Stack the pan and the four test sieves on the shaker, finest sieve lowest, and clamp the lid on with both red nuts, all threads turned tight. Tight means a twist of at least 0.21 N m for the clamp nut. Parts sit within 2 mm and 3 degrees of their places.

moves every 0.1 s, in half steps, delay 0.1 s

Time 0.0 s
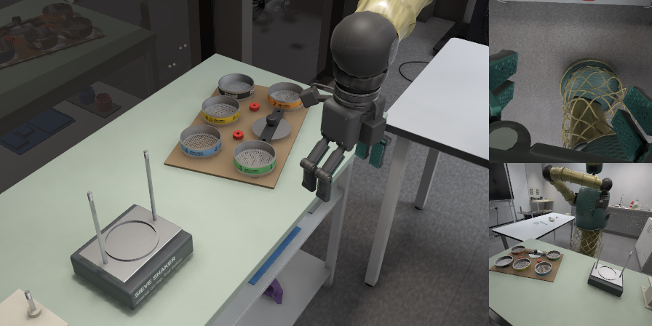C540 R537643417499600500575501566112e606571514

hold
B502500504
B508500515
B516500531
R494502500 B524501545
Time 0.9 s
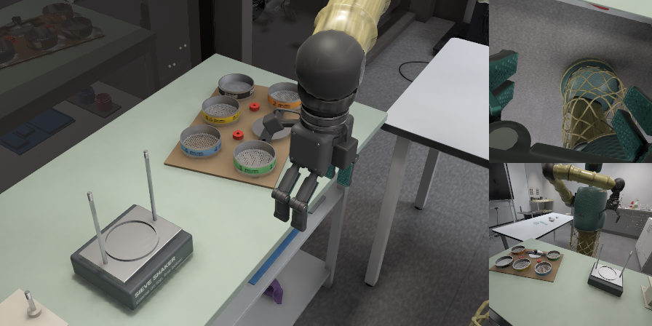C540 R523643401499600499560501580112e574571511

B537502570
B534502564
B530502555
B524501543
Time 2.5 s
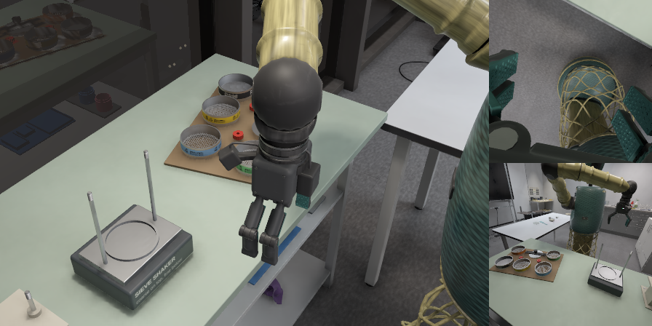C540 R510647394499600499544501590112e529571508

R511520606501516499500
R510522605501516499500
R510522608501514499500
R510522608501514499500
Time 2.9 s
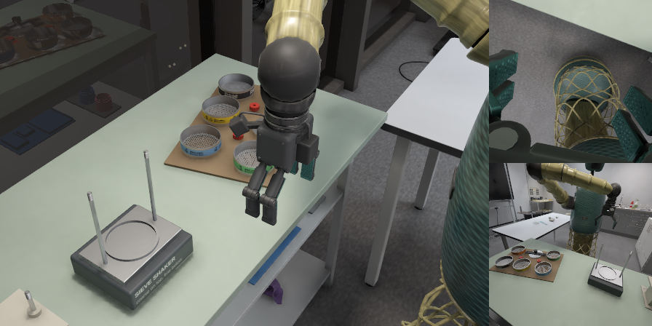C540 R513652417499600499554501584112e538574530

R510522605501514499500
R510520602501516499500
R510520605501516499500
R510522605501514499500e570528583
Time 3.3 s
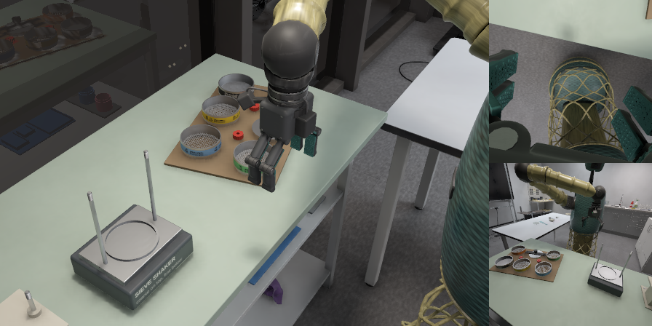C540 R515657440500600499564501577112e551577550

R510522605500514500500e574530579
R510522605501516501500e578528575
R510520605503516500500e580528570
R510522605501514499500
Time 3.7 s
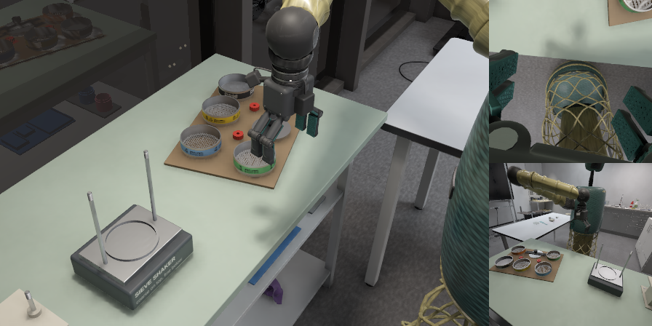C540 R517662463499600499572501569112e567584568

R510522605501514499500
R510522605503514500500
R510520605503514500500
R510520605501516499500e586536545
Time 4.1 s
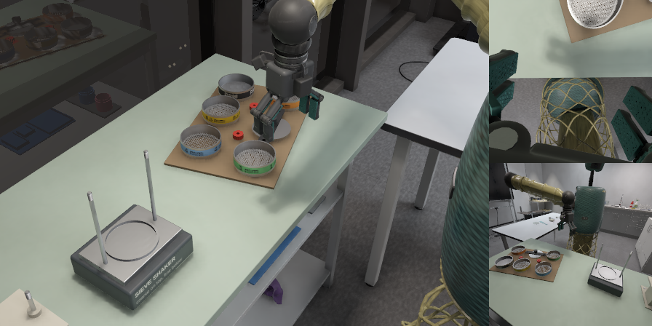C540 R519667487500600499579501561112e586591582

R507520605503516500500e586538542
R510522605503514500500
R508522603501514499500
R508522603500516500500
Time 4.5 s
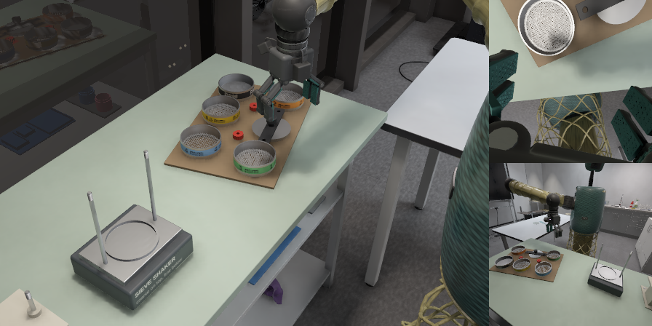C540 R522672510500600499585500552112e606599591

R508522603501516501500
R508520606503514500500
R508520606503514500500e566534514
R509520601503514500500
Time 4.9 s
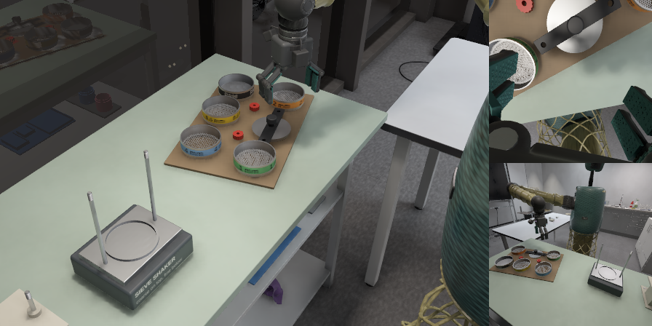C540 R524677533500600499591500542112e623605596

R506518581503512500500
R503512558503508500500
R500504528501504499500
hold
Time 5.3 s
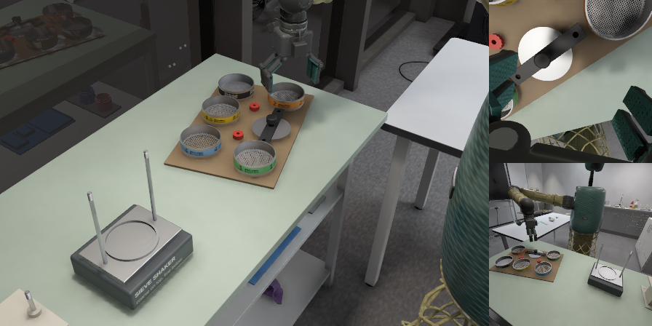C540 R525681549500600500594500535112e634611598

hold
R500500497501500501500
hold
R499500501
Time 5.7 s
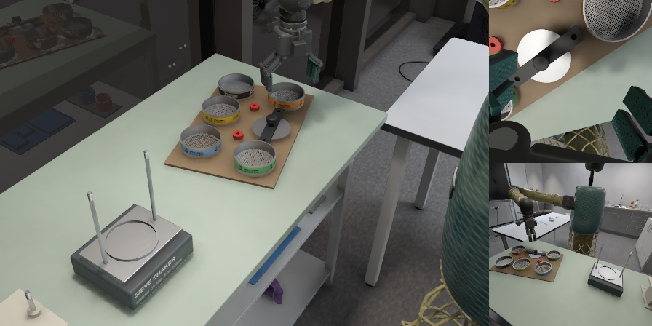C540 R525681550500600500594500534112e634611598

R486502514
R471504531
R451510553
R438514568
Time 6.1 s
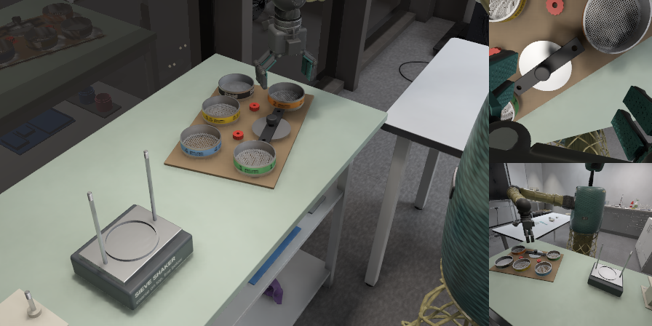C540 R521681554500600500594500534112e633611598

R432514577e458502497
R432514577e458504497
R432518577e453504495
R432520577
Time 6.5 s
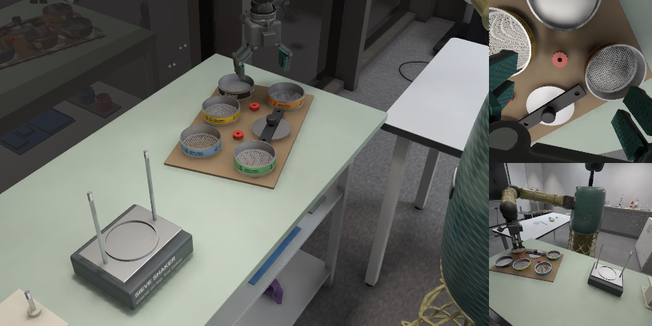C540 R507685571501600499594500534112e623611597

R433528574501502501500
R438534568
R455540549
R474536528
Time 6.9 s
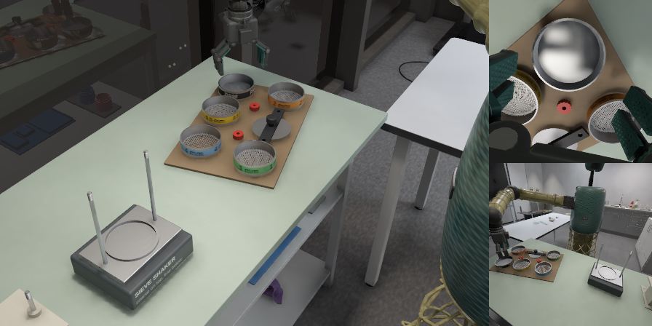C540 R493692587501600499594499534112e611612595

R490522510
hold
hold
hold
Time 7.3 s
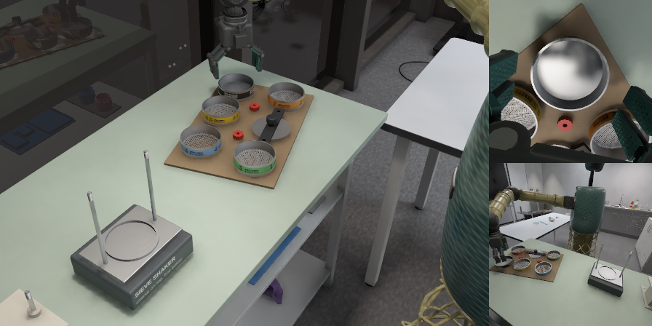C540 R491696589500600500594500534112e608613594

hold
R500498500
hold
R499496499
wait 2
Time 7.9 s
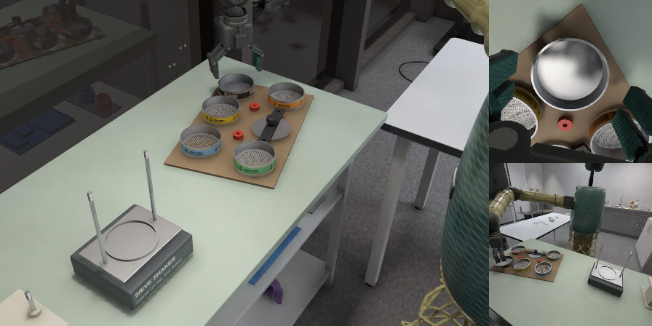C540 R491696589500600500594500534112e608613594

hold
R500516497
R501532496
R501542499
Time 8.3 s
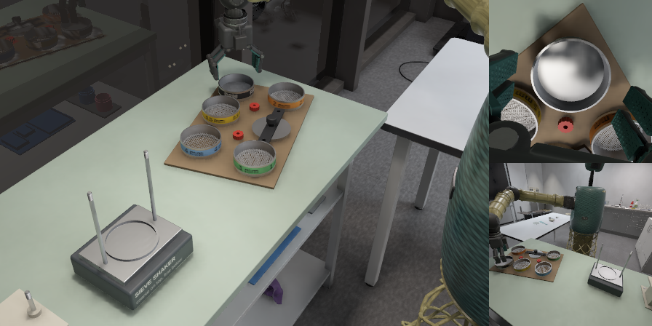C540 R491698589500600500594500534112e608614594

R501542499
R500536497
R500528497
R500514497
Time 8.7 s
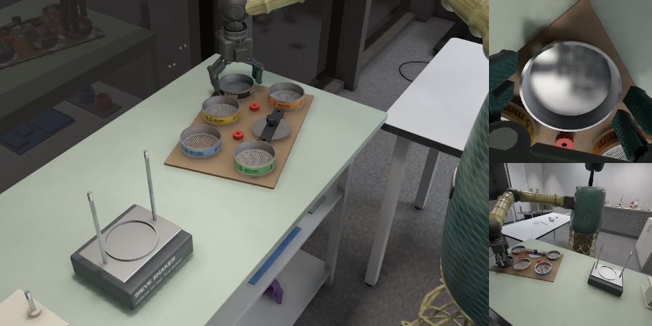C540 R491707589500600500594500534112e606616594

hold
R501498499
R500498500500500500483
hold
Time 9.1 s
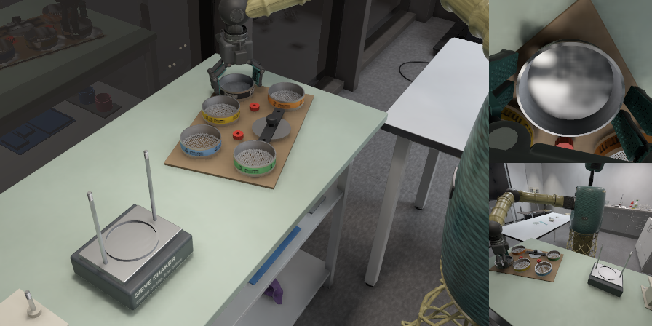C540 R491708589500600500594500534112e606617594

hold
R500500497
hold
R500500497500500500492
hold
